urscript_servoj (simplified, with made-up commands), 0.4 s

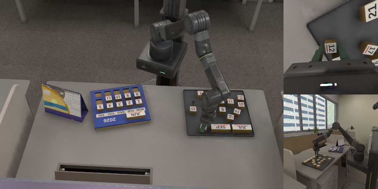R joints -48 56 63 0 61 -45, 524 416 35, 0 0 -100, -100 -4 0, 42. Torso joints 411. Base. Camera 1607 509 1448, -61 -25 -75, -39 92 1
servoj([-0.8353, 0.9700, 1.1026, -0.0022, 1.0686, -0.7780])
rq_move(157)
set_torso([0.411])
set_base([0.000, 0.000, 0.0000])

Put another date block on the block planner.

servoj([-0.8347, 0.9708, 1.0995, -0.0021, 1.0728, -0.7762])
rq_move(250)
set_base([0.000, 0.000, 0.0003])
